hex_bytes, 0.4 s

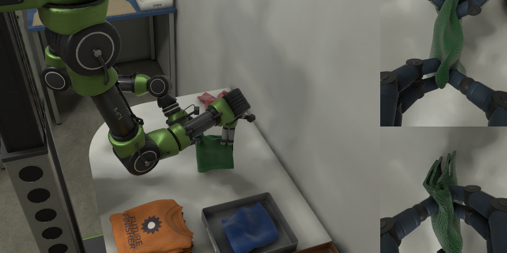R 131 988 1081, -5 100 4, -4 4 -100, 5, tips 0 -11 142, 12 11 144, -12 11 144. L 33 985 1084, 58 81 10, -2 14 -99, 4, tips 0 11 142, 12 -11 144, -12 -9 144. Base. Camera 1152, 0 65 76, 100 0 0

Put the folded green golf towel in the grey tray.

83A8607CE81681A8A0FFF8008008008008008008008008008518307FB7BF81A89AFFF800800800800800800800800800800800800
